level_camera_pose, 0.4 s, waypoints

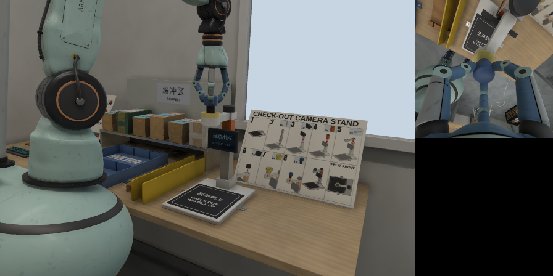R 13 84 876, -1 100 1, 86 1 -52, 34, tips 0 -25 146, 22 12 146, -22 13 146. Base. Camera 420, 1 23 97, 100 -3 0
R503521469499600501586501448034t500500500i500500500m500500500 B500500500

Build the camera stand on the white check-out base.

R503524469500600501586501448020t500509497i489493495m511494496
